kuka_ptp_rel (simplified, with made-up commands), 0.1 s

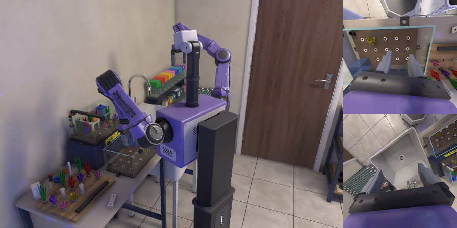R joints 160 37 39 68 77 145 137, 473 -347 538, 0 0 -100, 0 100 0, 94. L joints 144 16 28 116 -22 -54 69, 418 133 164, -8 -2 -100, -17 98 -1, 45. Torso joints 786. Base. Camera -699 858 929, 66 -63 -41, -70 -72 -1

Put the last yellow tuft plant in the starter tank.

L: PTP_REL {A1 1.21, A2 3.13, A3 -2.62, A4 0.66, A5 -0.76, A6 -1.94, A7 -3.48}
L: GRIP(47.9)
